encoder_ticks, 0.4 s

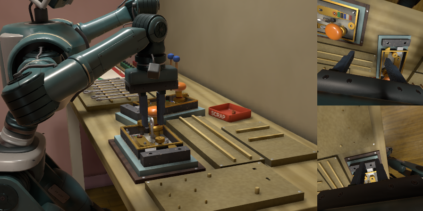R joints 91 91 -68 125 -76 109 115, 302 -388 144, -1 1 -100, -98 -19 1, 26. L joints 110 14 -84 106 -68 94 -76, 338 -13 172, 0 0 -100, -19 98 0, 80. Torso joints 327. Base. Camera 201 -1373 460, 11 96 -27, 99 -13 -3
3081,3082,1276,3465,1185,3287,3358,26,3301,2212,1087,3252,1271,3120,1187,80,327,0,0,2048

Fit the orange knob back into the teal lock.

3082,3081,1277,3465,1186,3289,3359,26,3314,2244,1085,3268,1288,3127,1173,80,326,0,0,2048
